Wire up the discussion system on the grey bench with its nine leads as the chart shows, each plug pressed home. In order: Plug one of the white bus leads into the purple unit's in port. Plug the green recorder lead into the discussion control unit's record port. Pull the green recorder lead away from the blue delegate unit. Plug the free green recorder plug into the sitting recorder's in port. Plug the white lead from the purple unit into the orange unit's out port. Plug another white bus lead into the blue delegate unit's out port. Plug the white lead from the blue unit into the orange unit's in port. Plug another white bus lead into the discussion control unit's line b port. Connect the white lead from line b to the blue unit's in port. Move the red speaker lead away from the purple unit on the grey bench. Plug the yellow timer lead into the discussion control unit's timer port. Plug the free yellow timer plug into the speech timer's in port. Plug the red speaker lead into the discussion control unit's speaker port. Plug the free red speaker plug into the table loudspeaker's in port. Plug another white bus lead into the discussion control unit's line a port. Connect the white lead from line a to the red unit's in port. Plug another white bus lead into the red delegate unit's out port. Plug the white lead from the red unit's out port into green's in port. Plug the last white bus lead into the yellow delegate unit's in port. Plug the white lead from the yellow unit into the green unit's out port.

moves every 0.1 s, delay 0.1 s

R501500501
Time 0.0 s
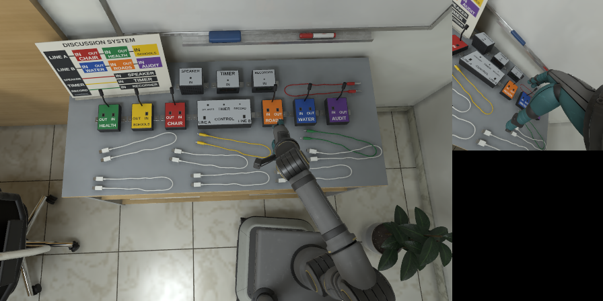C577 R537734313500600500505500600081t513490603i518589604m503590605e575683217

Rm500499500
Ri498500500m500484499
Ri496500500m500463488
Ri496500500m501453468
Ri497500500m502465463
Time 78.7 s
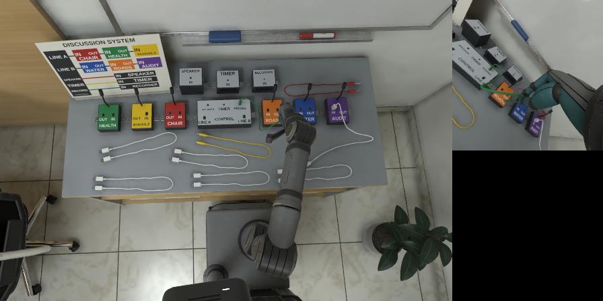C577 R546751336504600500496500600000t514535604i519541605m505538553e529697235

hold
hold
hold
hold
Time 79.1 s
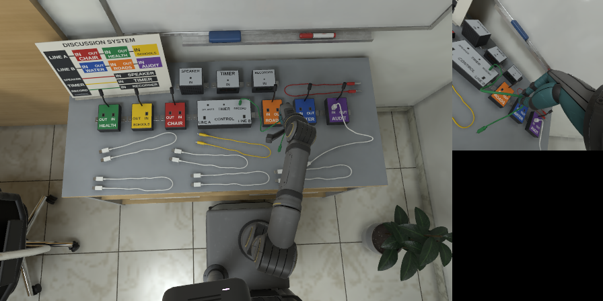C577 R546751336504600500496500600000t514535604i519541605m505538553e529697235

hold
hold
hold
hold
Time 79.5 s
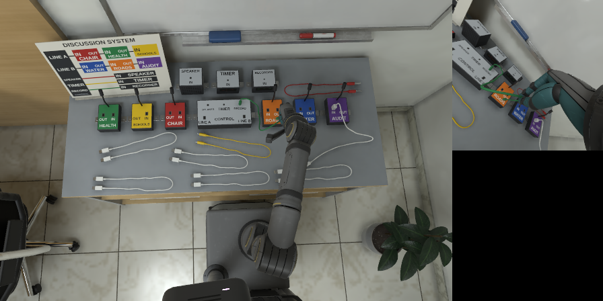C577 R546751336504600500496500600000t514535604i519541605m505538553e529697235

hold
hold
hold
hold
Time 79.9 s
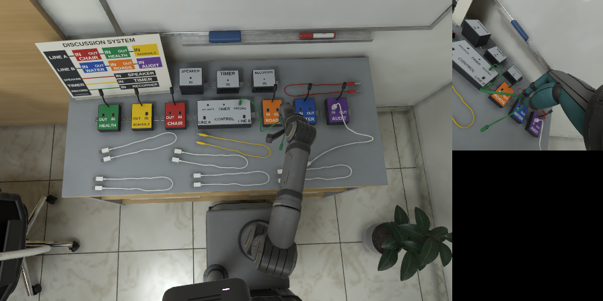C577 R546751336504600500496500600000t514535604i519541605m505538553e529697235

hold
hold
hold
hold
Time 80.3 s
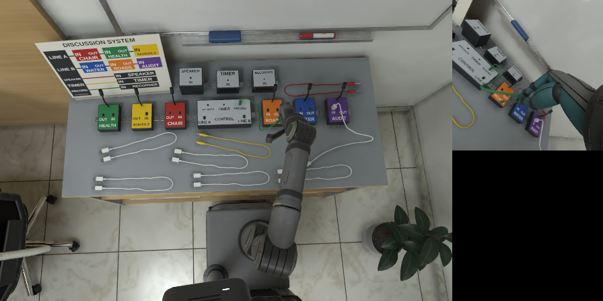C577 R546751336504600500496500600000t514535604i519541605m505538553e529697235

hold
hold
hold
hold
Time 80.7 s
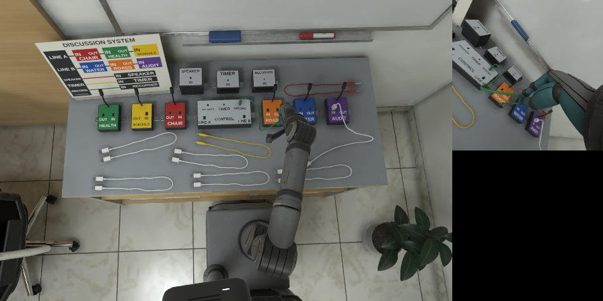C577 R546751336504600500496500600000t514535604i519541605m505538553e529697235

hold
hold
hold
hold
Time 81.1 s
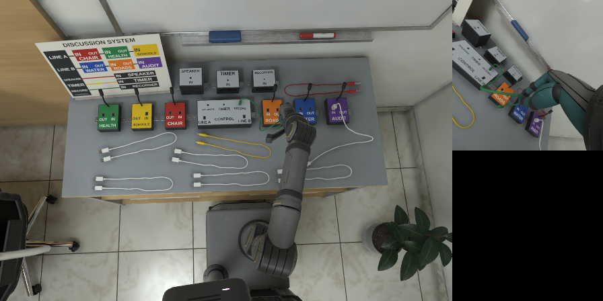C577 R546751336504600500496500600000t514535604i519541605m505538553e529697235

hold
hold
hold
hold
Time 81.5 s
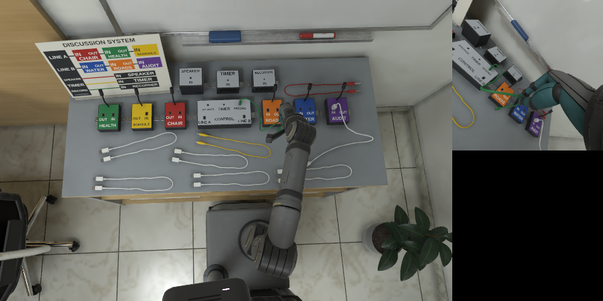C577 R546751336504600500496500600000t514535604i519541605m505538553e529697235

hold
hold
hold
hold
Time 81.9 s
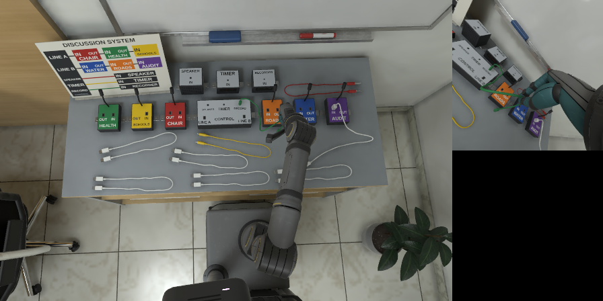C577 R546751336504600500496500600000t514535604i519541605m505538553e529697235

hold
hold
hold
hold
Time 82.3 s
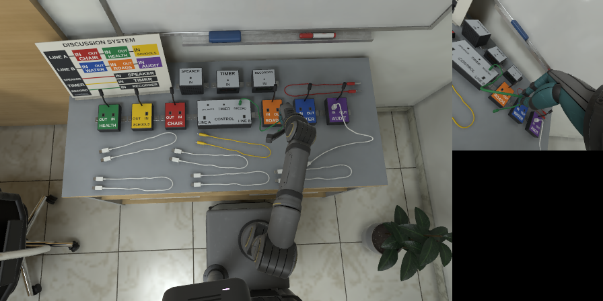C577 R546751336504600500496500600000t514535604i519541605m505538553e529697235

hold
hold
hold
hold
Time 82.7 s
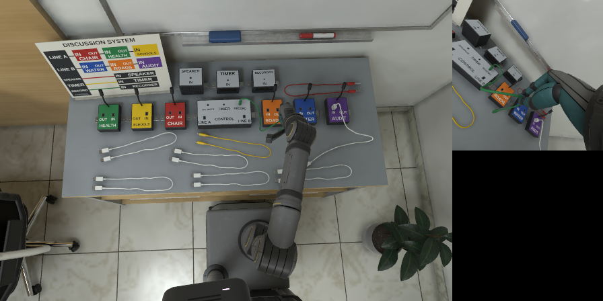C577 R546751336504600500496500600000t514535604i519541605m505538553e529697235

R504504501
R509508501
R514514501
R519518501
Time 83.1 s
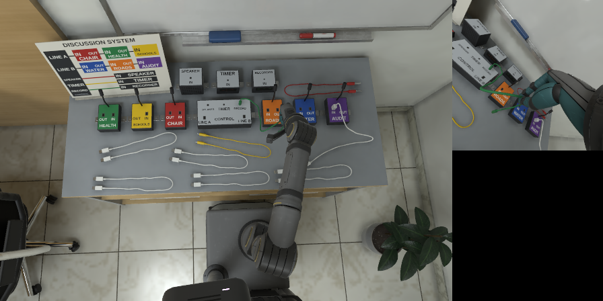C577 R547752336504600500496500600000t514535604i519541605m505538553e530697235

R523523501
R527528501
R528530501
R529531501
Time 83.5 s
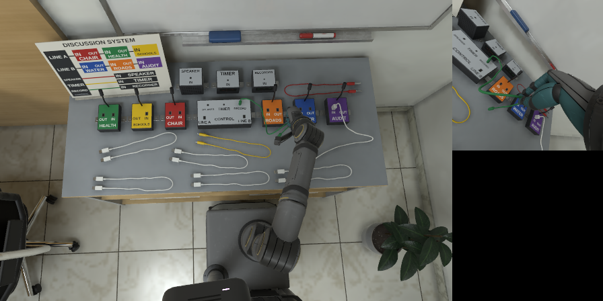C577 R555759336504600500496500600000t514535604i519541605m505538553e531697238

R529530501
R530529500
R530529500
R531528500
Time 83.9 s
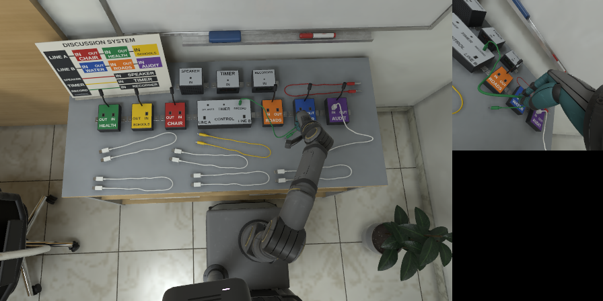C577 R565770337503600500496501600000t514535604i519541605m505538553e535697245

R532528500
R532527500
R533527499
R533526499
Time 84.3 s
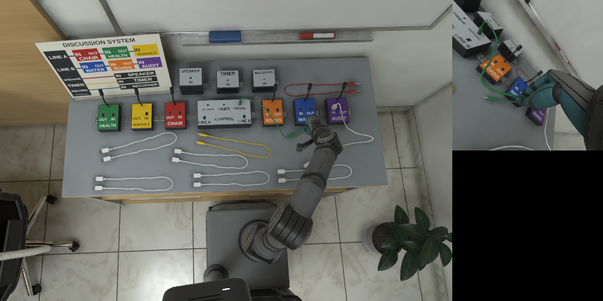C577 R576780337503600500496501600000t514535604i519541605m505538553e539699252

R533526499
R532525500
R529522500
R524517500
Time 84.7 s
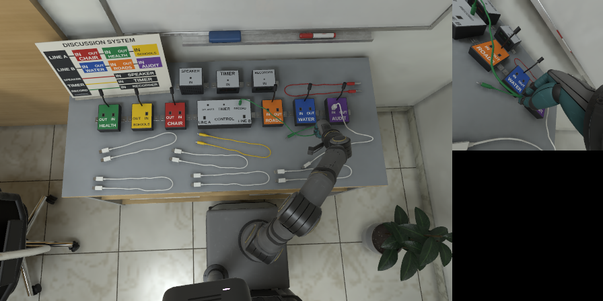C577 R587789336503600499495501600000t514535604i519541605m505538553e546702259

R518512499
R513509499
R508505500
R504503500
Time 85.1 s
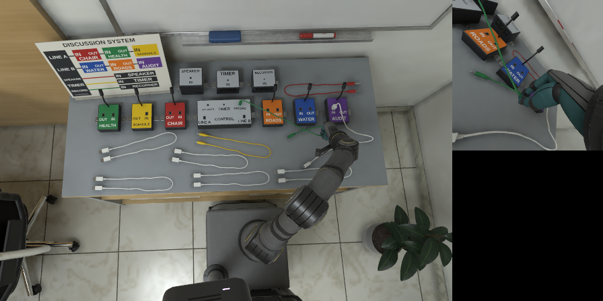C577 R594794336504600500496500600000t514535604i519541605m505538553e551705263

hold
hold
R495500495
R488501489
